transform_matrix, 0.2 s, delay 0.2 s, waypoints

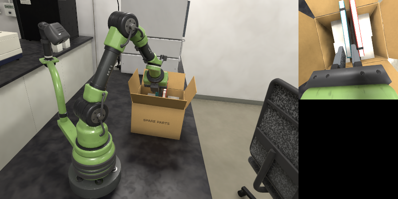R 353 93 1060, 51 34 -79, 62 -78 6, 19. Camera -195 -460 1416, 59 65 -47, 76 -64 8
matrix: 0.596 0.623 0.507 0.353 0.523 -0.780 0.343 0.093 0.609 0.061 -0.791 1.060; gripper: 0.019

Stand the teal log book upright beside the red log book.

matrix: 0.594 0.621 0.511 0.341 0.522 -0.781 0.342 0.087 0.612 0.064 -0.788 1.112
